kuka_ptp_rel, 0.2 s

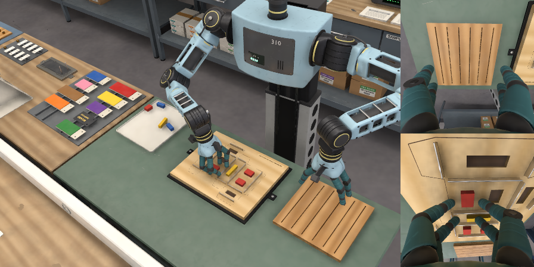R joints 43 24 -57 100 -121 90 63, 432 -19 43, -3 29 -96, -100 7 5, 39, tips 19 -29 131, 19 27 131, -19 22 131, -19 -22 131. L joints 106 80 -109 114 -88 86 -61, 413 356 152, 0 -1 -100, -8 -100 1, 112, tips 18 66 131, 19 -66 131, -19 -66 131, -19 66 131. Torso joints 770. Base. Camera 1202 594 1124, -55 -48 -68, -58 81 -10

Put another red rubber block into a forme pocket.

R: GRIP(42.7)
R: SET_thumb({thumb_x 0.0, thumb_y -0.3, thumb_z 0.9})
L: PTP_REL {A1 -0.01, A2 -0.04, A3 0.00, A4 -0.05, A5 0.01, A6 0.00, A7 -0.01}
